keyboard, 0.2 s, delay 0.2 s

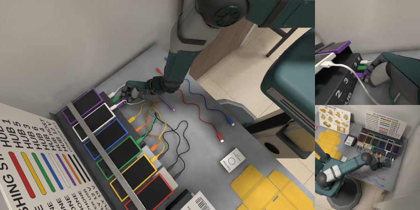R -182 683 245, -62 56 -55, -60 11 79, 0, tips 16 39 123, 17 53 124, 6 45 63. Base. Camera 719, -5 95 31, 100 5 0

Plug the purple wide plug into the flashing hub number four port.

> d2 w2 B 0 0 0.1
